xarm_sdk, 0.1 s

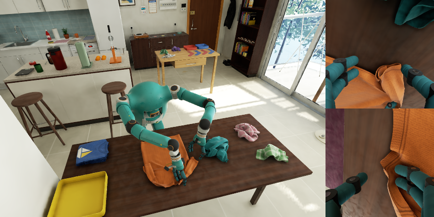R 769 -42 31, 43 3 -90, -90 -11 -43, 45, tips 0 -29 146, 12 32 146, -12 34 146. L 633 136 38, 10 -27 -96, 96 26 3, 70, tips 0 44 145, 12 -43 147, -12 -43 146. Base. Camera 1263 -318 959, -77 28 -58, 37 93 -5
right.set_servo_cartesian([769.3, -42.0, 30.6, -154.4, -1.1, -83.4])
right.set_gripper_position(302)
right.move_thumb(0.0, -28.9, 145.7)
right.move_index(11.5, 32.4, 146.3)
right.move_middle(-11.5, 33.5, 145.7)
left.set_servo_cartesian([632.8, 136.0, 37.6, 178.2, 17.0, 104.6])
left.set_gripper_position(469)
left.move_thumb(0.0, 44.0, 145.3)
left.move_index(11.5, -42.6, 146.7)
left.move_middle(-11.5, -42.8, 146.5)
base.move(0.0, 0.0, 0.0)

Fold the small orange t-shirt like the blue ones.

right.set_servo_cartesian([770.8, -41.8, 29.9, -153.8, -1.1, -83.4])
right.set_gripper_position(312)
right.move_thumb(0.0, -28.8, 145.7)
right.move_index(11.5, 34.2, 146.6)
right.move_middle(-11.5, 34.9, 147.7)
left.set_servo_cartesian([632.0, 139.3, 38.8, 178.2, 14.8, 104.4])
left.set_gripper_position(470)
left.move_thumb(0.0, 44.8, 144.9)
left.move_index(11.5, -42.0, 147.0)
left.move_middle(-11.5, -43.0, 147.0)
base.move(-0.1, -0.1, 0.0)
